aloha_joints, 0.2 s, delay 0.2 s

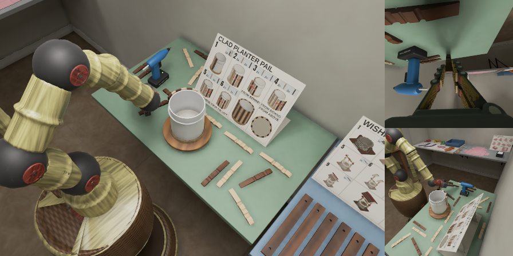R joints -12 -21 67 106 100 47 -146, 441 288 89, 27 79 -55, -94 33 1, 19. Torso joints 127. Base. Camera 23 -472 1001, 40 38 -83, 69 -72 0
[-0.201, -0.362, 1.175, 1.847, 1.740, 0.817, -2.556, 0.14, 0.127, 0.000, 0.000, 0.000]

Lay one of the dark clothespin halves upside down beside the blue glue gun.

[-0.302, -0.249, 0.972, 1.905, 1.469, 0.537, -2.255, 0.13, 0.127, 0.000, 0.000, 0.000]
